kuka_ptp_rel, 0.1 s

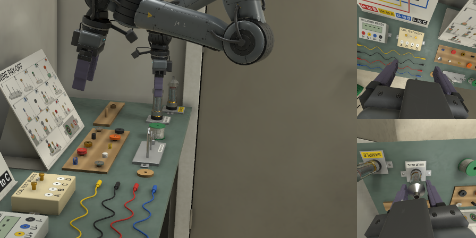R joints 13 48 -34 67 -58 -31 -125, 371 -452 111, -1 0 -100, -35 94 1, 49. L joints -25 6 -2 130 4 -94 16, 323 261 305, 19 5 -98, 25 -97 0, 94. Torso joints 671. Base. Camera -297 1542 641, 27 -92 -29, -95 -30 6

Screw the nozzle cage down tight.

R: GRIP(31.1)
